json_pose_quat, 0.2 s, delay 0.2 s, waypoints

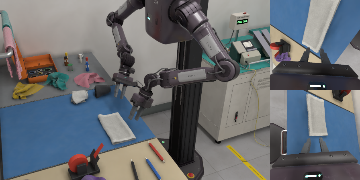R 337 -4 877, 46 44 -78, 86 0 51, 30. L 342 215 874, 49 7 -87, -84 -22 -50, 35. Base. Camera 838 1335 1744, -35 -79 -50, -91 41 -1
{"right": {"position": [0.337, -0.004, 0.877], "rotation": [0.029, 0.622, 0.707, 0.334], "gripper": 0.030}, "left": {"position": [0.342, 0.215, 0.874], "rotation": [0.184, -0.760, 0.597, -0.180], "gripper": 0.035}, "base": [0.000, 0.000, 0.000]}

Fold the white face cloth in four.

{"right": {"position": [0.357, -0.056, 0.887], "rotation": [0.013, 0.646, 0.707, 0.289]}, "left": {"position": [0.363, 0.189, 0.884], "rotation": [0.148, -0.846, 0.494, -0.137], "gripper": 0.043}, "base": [0.001, 0.000, 0.000]}
